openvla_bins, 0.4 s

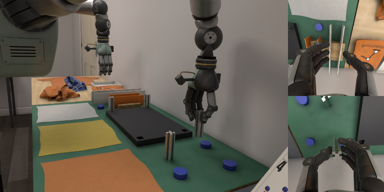R 174 62 692, -4 97 24, -45 -23 87, 15, tips 0 -16 145, 23 13 146, 0 17 147, -23 13 146. L -211 -129 1178, -3 97 23, -44 -22 87, 33, tips 0 26 145, 23 -24 147, 0 -24 147, -23 -24 147. Base. Camera 330, 4 -97 -23

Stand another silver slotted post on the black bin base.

121 118 173 128 128 128 0 128 126 129 128 128 128 128 128 128 128 128 128 128 128 128 128 128 128 66 128 128 128 128 128 128 128 128 128 128 128 128 128 128 128
